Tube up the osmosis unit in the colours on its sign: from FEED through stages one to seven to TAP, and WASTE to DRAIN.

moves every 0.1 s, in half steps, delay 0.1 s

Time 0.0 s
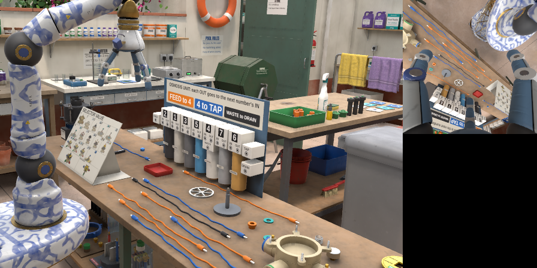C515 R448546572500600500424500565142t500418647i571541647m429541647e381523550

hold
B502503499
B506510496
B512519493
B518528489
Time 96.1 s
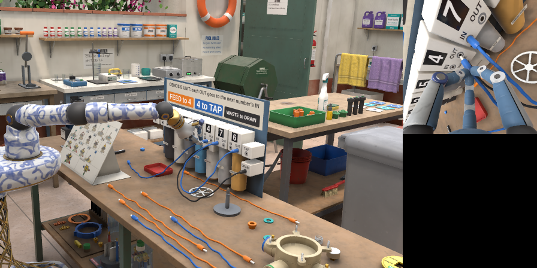C515 R502629711557562554455578457002t500491645i511503647m495502648e385593665

R511498509
R511496509
R509498511
R511498513
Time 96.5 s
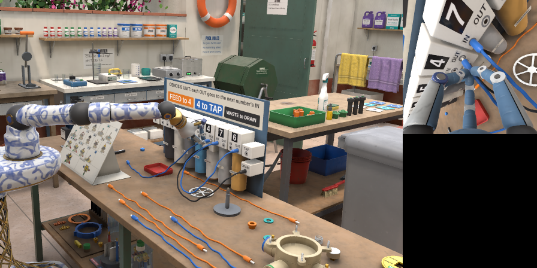C515 R504628712557562554455578458002t500491645i511504647m495503648e387593669

R515498515
R515500519
R515502519500498500500
R516500523500498500500
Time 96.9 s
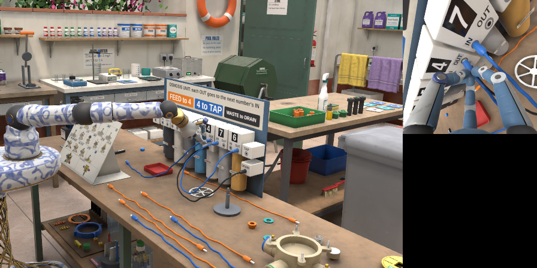C515 R506628714557563554454578457003t500492645i511506647m495505648e389594673

R520500528
R520502528m511491494
R516504525
hold
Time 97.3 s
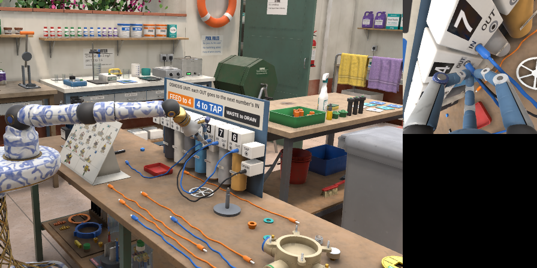C515 R507627715557563553454578457006t500493644i509514647m492502649e391595679

hold
R502502504500500500500
hold
R504504506
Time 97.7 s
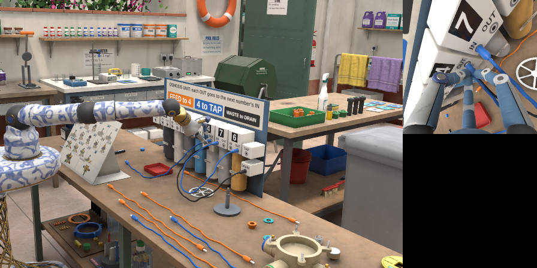C515 R507627715556564552454577456005t500492645i510512647m492500649e391594678

hold
hold
R505508518
R504510524504498498500
R504510524
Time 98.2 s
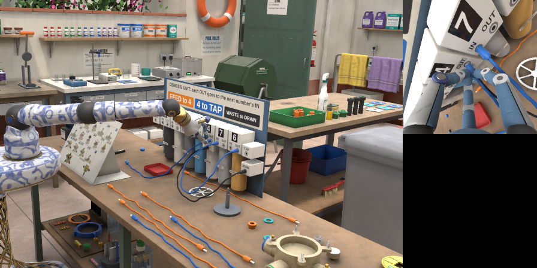C515 R507627715557563553454578457005t500492645i510512647m492500649e391595678

hold
hold
R499510512
R492510503
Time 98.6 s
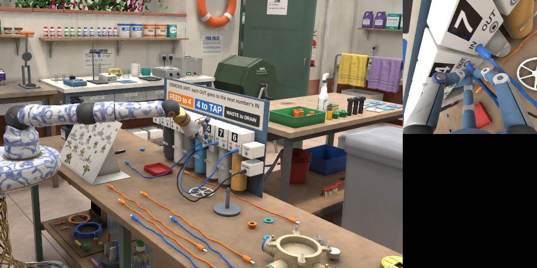C515 R507628715557563553454578457005t500491645i511511647m493500648e391595676

R486508497
R483506491
R486504493
hold
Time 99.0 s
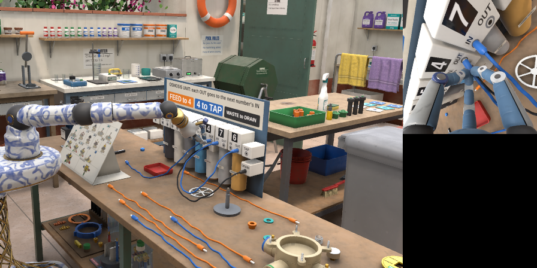C515 R505629714557562554455578457001t500492645i510503646m494501648e388594670

hold
hold
R498502500506502494500t500501500i493499497m509497495
R500502500511506487500t500496501i499503499m501502497
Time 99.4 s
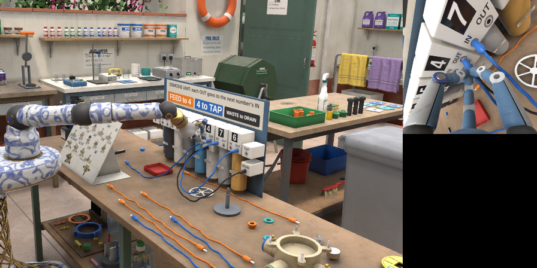C515 R505629713558560555456580459000t500492645i510502646m494501648e387594668

R500504500515506483500t500491501i505506500m492507498
R500506500517506481500t500490502i507507501m490508499
R500508498518506479500t500493501i507507501m490507500
R500510498518506479500i506507501
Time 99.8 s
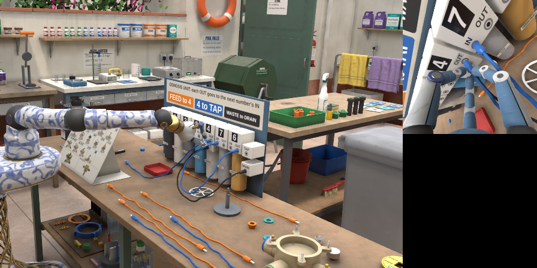C515 R505629713568546558465589470019t500482647i515508646m485508646e383600659

R498510498515506483500i503502500
R496510496511504487500
R496506496507502492500
hold
